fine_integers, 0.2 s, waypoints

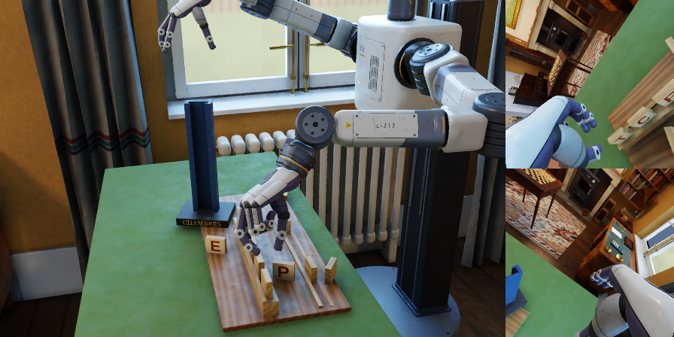R 625 6 409, 0 0 -100, 100 0 0, 96, tips 15 -12 123, 21 106 124, 4 106 125, -13 107 122, -28 104 102. L 561 538 141, 0 36 -93, -100 1 0, 26, tips 15 -26 124, 24 -67 125, 6 -67 125, -10 -40 66, -22 -40 60. Camera 730 1266 607, -18 -90 -39, -98 21 -3
62466,613,40908,-22207,-22214,5,9600,1492,-1201,12307,2112,10563,12425,393,10631,12533,-1256,10666,12163,-2813,10435,10223,56123,53806,14067,-20170,20287,3731,2592,1504,-2616,12430,2360,-6702,12528,623,-6715,12526,-971,-4014,6619,-2161,-3957,5970

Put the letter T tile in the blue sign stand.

62468,628,40923,-22204,-22223,-2,9600,1492,-1200,12307,2112,10562,12425,393,10631,12533,-1256,10666,12164,-2813,10435,10223,56151,53647,10920,-19229,19327,5149,2596,1505,-2599,12432,2288,-6726,12548,644,-6697,12542,-977,-3951,6614,-2145,-3957,5978
